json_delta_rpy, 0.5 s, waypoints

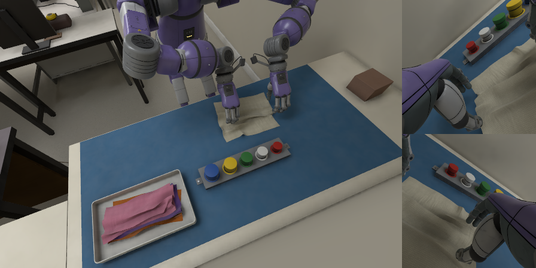R 447 25 51, 0 -1 -100, 99 -15 0, 54, tips 15 13 124, 21 81 125, 4 83 125, -13 84 121. L 476 200 51, 2 0 -100, -99 15 -2, 57, tips 15 -11 124, 21 -83 125, 4 -84 125, -12 -84 121. Base. Camera 877 -220 674, -52 13 -84, 36 93 -9

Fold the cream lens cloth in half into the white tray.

{"right": {"position": {"x": -0.3, "y": 0.0, "z": -0.2}, "grip": 0.60, "thumb": {"thumb_x": 0.1, "thumb_y": -2.9, "thumb_z": 0.0}, "index": {"index_x": 0.5, "index_y": 1.6, "index_z": 0.0}, "middle": {"middle_x": 0.0, "middle_y": 0.4, "middle_z": 0.0}, "ring": {"ring_x": 0.0, "ring_y": -0.4, "ring_z": 0.0}}, "left": {"position": {"x": 0.0, "y": 0.0, "z": 0.1}, "thumb": {"thumb_x": -0.3, "thumb_y": 0.7, "thumb_z": 0.0}, "index": {"index_x": 0.0, "index_y": -0.3, "index_z": 0.0}, "middle": {"middle_x": 0.0, "middle_y": -0.1, "middle_z": 0.1}, "ring": {"ring_x": 0.0, "ring_y": -0.7, "ring_z": 0.0}}, "base": {"forward": -62.3, "left": 2.7, "turn_left": -0.8}}
